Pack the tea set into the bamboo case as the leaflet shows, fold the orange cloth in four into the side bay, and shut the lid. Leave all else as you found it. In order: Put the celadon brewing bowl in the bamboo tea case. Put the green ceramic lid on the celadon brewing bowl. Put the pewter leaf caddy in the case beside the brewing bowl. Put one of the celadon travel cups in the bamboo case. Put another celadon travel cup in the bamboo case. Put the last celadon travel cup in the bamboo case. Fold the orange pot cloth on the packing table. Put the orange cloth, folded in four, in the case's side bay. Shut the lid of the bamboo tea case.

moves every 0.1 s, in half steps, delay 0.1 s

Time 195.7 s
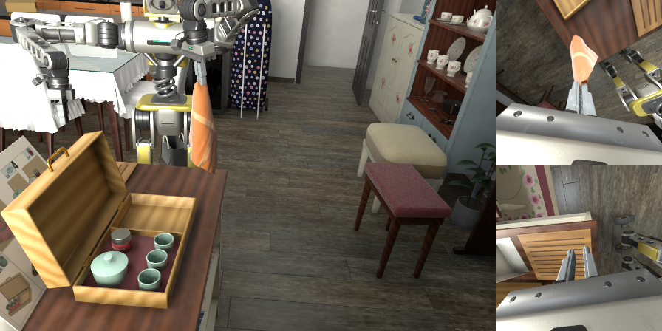C529 R341638563500599490493510599016e292571620 L469585534511599509434501575003e499533591

hold
hold
hold
hold
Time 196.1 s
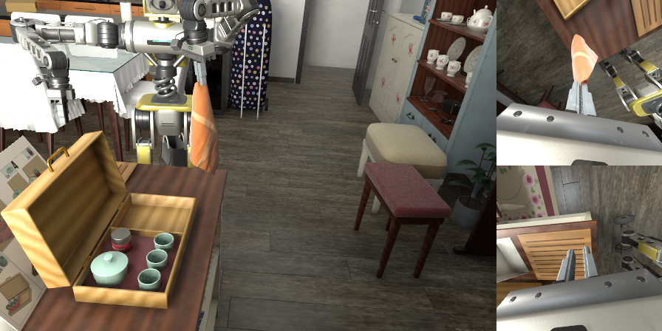C529 R341638563500599490493510599016e292571620 L469585534511599509434501575003e499533591

hold
hold
hold
hold
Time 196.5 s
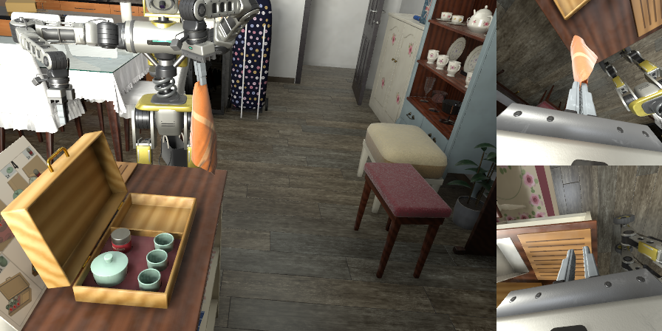C529 R341638563500599490493510599016e292571620 L469585534511599509434501575003e499533591

hold
hold
hold
hold
